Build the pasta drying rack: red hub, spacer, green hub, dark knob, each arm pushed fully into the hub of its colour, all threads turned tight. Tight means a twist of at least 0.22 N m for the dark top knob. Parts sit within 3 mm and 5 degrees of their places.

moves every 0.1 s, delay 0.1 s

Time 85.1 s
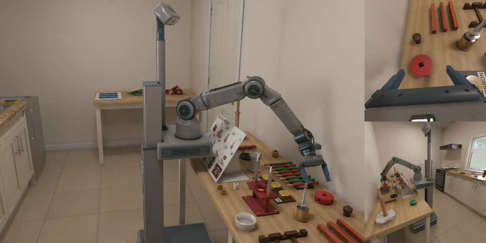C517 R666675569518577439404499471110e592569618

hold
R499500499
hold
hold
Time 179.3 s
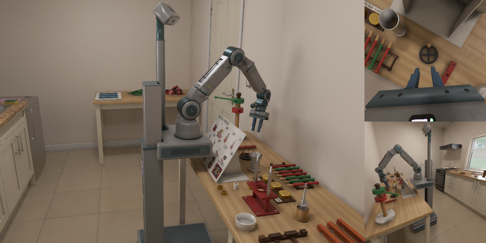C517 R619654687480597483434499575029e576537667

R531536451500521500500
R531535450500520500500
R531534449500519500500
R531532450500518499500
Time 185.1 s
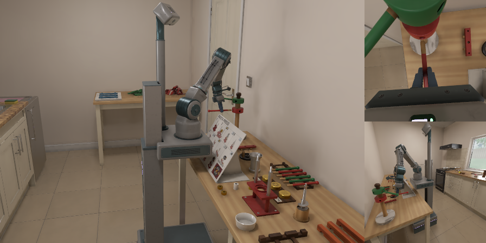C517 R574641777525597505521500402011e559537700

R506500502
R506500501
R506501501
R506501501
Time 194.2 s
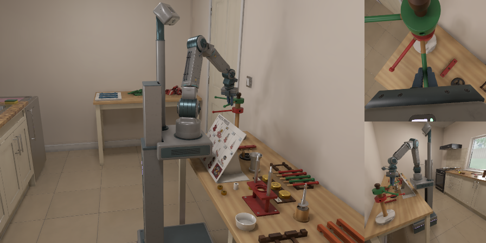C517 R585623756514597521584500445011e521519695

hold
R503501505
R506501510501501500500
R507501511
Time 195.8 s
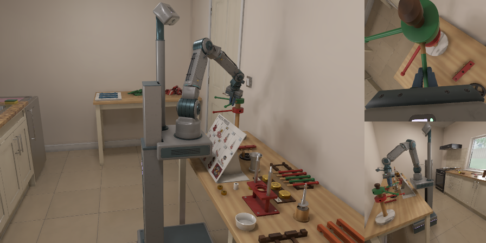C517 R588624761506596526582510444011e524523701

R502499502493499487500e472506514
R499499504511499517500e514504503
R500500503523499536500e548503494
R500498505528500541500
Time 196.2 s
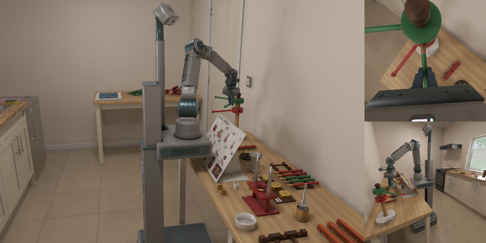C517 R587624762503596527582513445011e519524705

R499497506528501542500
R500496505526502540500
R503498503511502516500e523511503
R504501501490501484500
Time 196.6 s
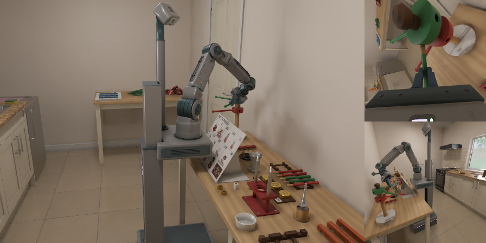C517 R587623763458569559559570461011e546531702

R502502500476501464500
R503502500473501458500
R506502500474499458500
R506500501475499459500e430509523
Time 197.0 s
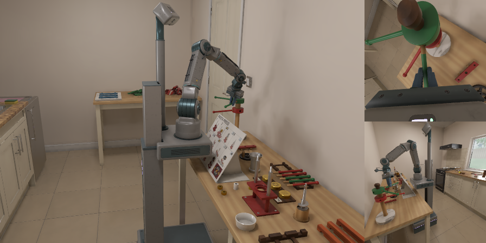C517 R589624762502596528582515444011e522525705

R503499503490499481500e460511519
R499499505509499512500e510504504
R500500503523499535500e554498491
R500498504527500542500
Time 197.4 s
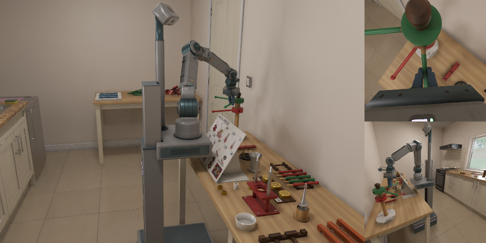C517 R588624763497595531582520446011e521527708

R499496506527501542500
R499496506527502541500
R502498503513502518500
R504501501492501487500
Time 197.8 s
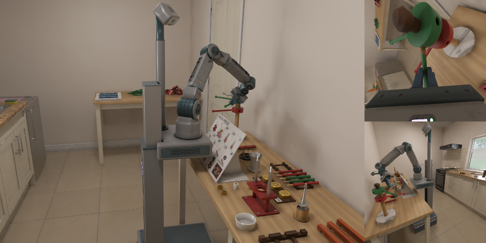C517 R588623765457568559559571461011e542532706

R501503500477501465500e444482504
R503503500473501458500
R507502500473500457500
R507499501474499458500
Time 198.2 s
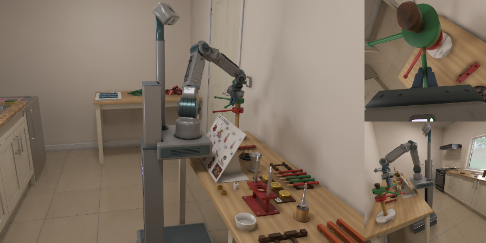C517 R589624764494594533580524445011e527528708

R503498503489498480500
R499499505509499511500e522495492
R501500503523499534500e561492482
R499499504528499542500
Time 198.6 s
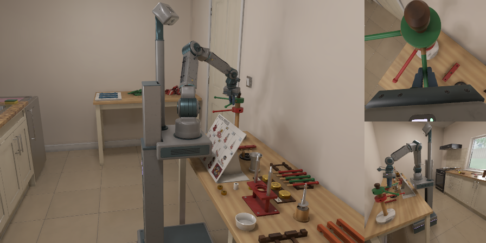C517 R589624764498595531581520445011e522528709

R497497507528500542500
R498497507527501541500
R501499504511501517500
R503502502489501482500
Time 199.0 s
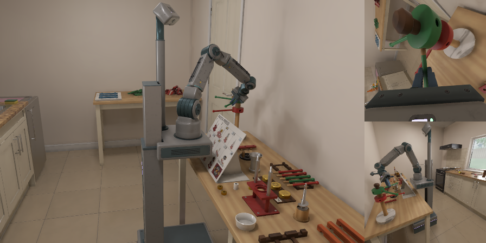C517 R589623765457569559559571461011e543532706

R501504501473501459500e433481506
R503504501471501453500e424490512
R507501501476499459500e432500516
R505498503486499475500e459504511
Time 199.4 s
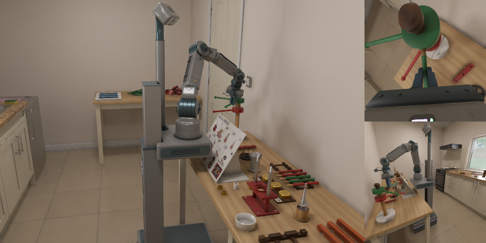C517 R590624765506596526582510444011e519529710

R502498503495499490500
hold
R501500501
hold
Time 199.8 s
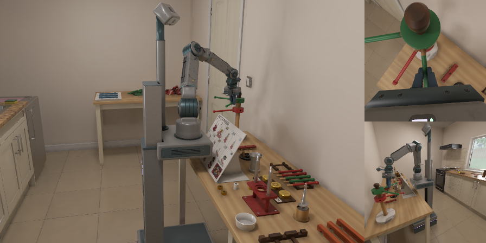C517 R591624765513597521583501444011e515529712

hold
hold
R499500501
R498500499499499496500
R500501499490499484500
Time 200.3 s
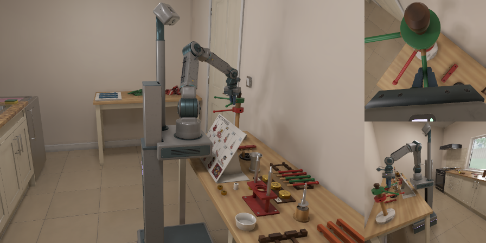C517 R591624764514597521583500444011e514529711

R502500500481499470500
R502499502476499462500
R502497503479499465500e427560537
R500499504498498495500e478523514
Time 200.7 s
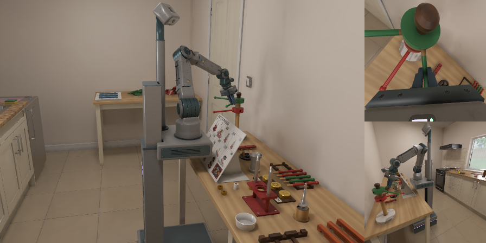C517 R591624763544590499576462447011e496539721

R498502505518498528500e539474488
R499504504530499546500e578452473
R498501506531499548500e586462471
R495499509531500546500e585480476
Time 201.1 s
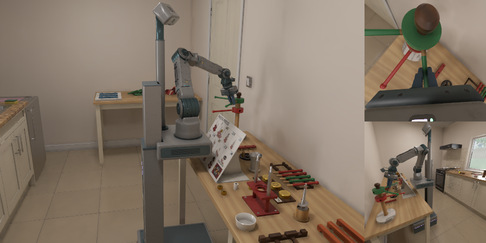C517 R591624763525596512582486444011e503537720

R496497508530500545500e582497484
R499497505521500530500e554504492
R502499502501501500500e500499499
R501502501483501474500e454495506
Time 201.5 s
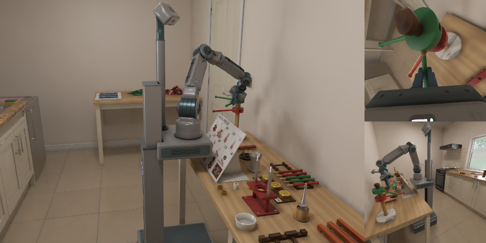C517 R590623766472582549571553453011e531533712

R501502500476500462500
R504500501480499466500
R503499502489499480500
hold
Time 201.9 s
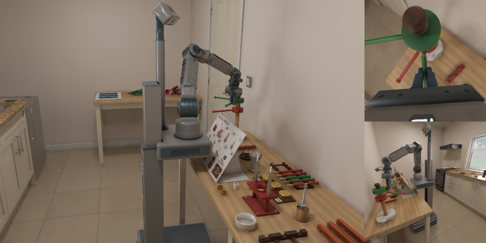C517 R590624765508597524583507444011e512533716

R502499501
hold
hold
hold
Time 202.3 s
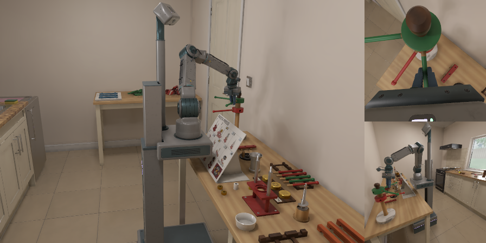C517 R591624765513597521583501444011e510534717

R500499501501500499517
hold
R499500500500500500500
R498492497500499500500
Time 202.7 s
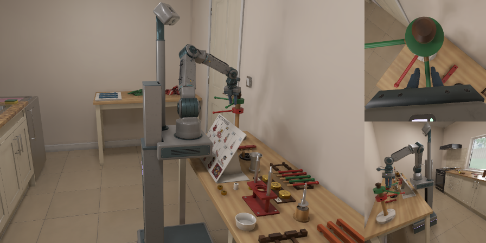C517 R591623765514597521583500444028e509534717

R497480493500498500500
R499473481500491500500
R507476465500481500500
R517487451500473500500e524476467
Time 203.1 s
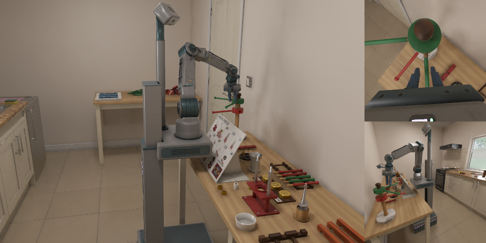C517 R590616761512597522588500452028e510527709

R524500441500470500500e532481470
R526512438500470500500e537488476
R527518438500470500500e540494482
R528522438500471500500e541501489
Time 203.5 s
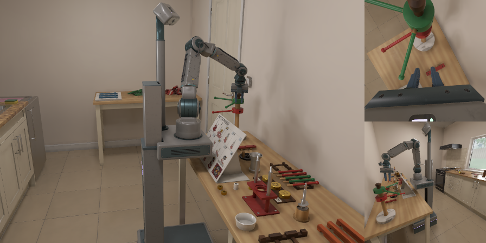C517 R598616740504597526599500486028e520521700

R528524439500472500500
R528526440500472500500
R528528440500472500500
R528530440500473500500
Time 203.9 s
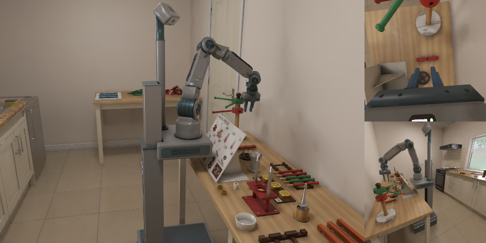C517 R610627712492596525595500530028e542524694

R527532441499473500500e549522495
R526533441499472500500e548525494
R526534442500472500500e548527490
R526535442500472500500e548528485
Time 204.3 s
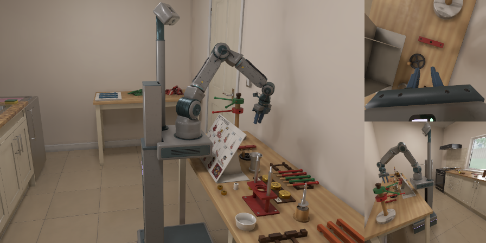C517 R619638690484596521580501560028e558531692

R526536442500472499500e546530482
R525537443500472499500e544532479
R525538444500471500500e541535477
R525539444500471500500e539536475
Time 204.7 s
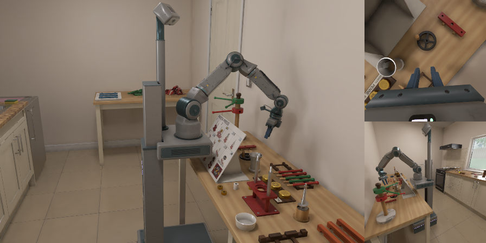C517 R630655663476596512546500589028e581547681

R526540444500470499500e536538473
R526540446500470499500e532538472
R526539448500470499500e528539471
R523533456500474499500e522534475
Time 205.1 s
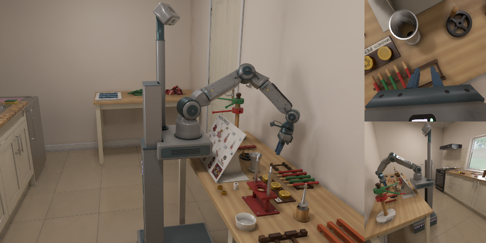C517 R640672641473596502505499600028e594564669

R518524467500480499500
R511513481500488499500
R504505492
R501501499
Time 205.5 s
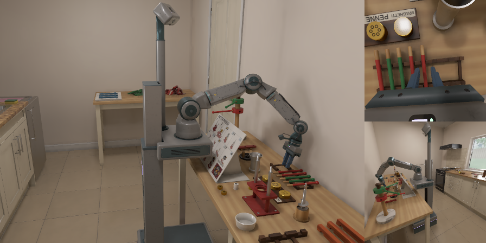C517 R646680628474597496480499598028e598571663

R500500501499500500500
hold
hold
R500506500
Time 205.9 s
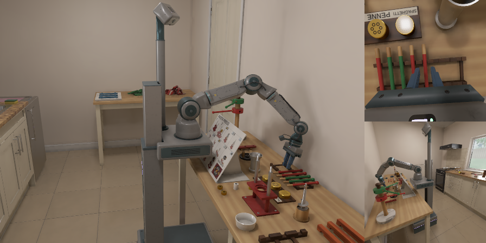C517 R646681628474596495480500598028e598571663

R500516500
R500523500
R500522500
R499516500
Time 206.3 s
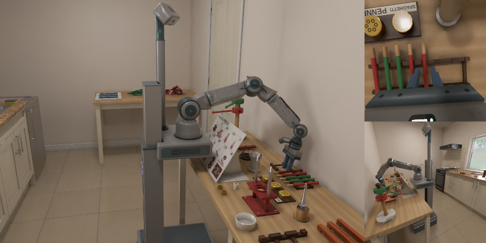C517 R646687628474596495480500598028e600576662

R500509500500500500472
R500504500
hold
hold
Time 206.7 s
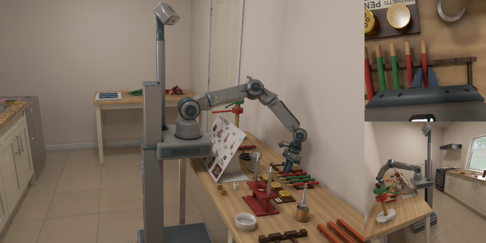C517 R646691628474596495480500598011e601578662

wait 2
R499489500500502500500
R498476504500505500500
R492467517500512499500
R485465532500520499500
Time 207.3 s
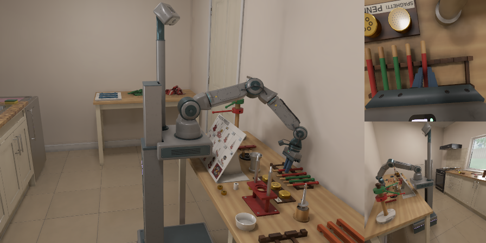C517 R645686629474596496483500599011e600575663

R479464547500526500500e478464530
R475464555500529500500e474464534
R474466560500528500500e470465535
R475469562500527500500
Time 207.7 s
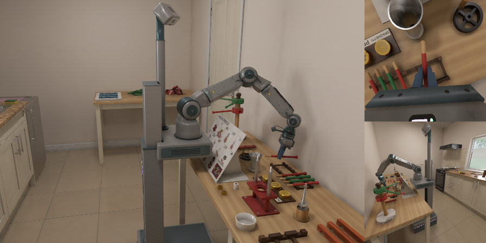C517 R637670649476597506522500598011e588556677

R476472564500527501500
R476474565500526501500
R477476566501525500500
R478478566501524500500e463480528
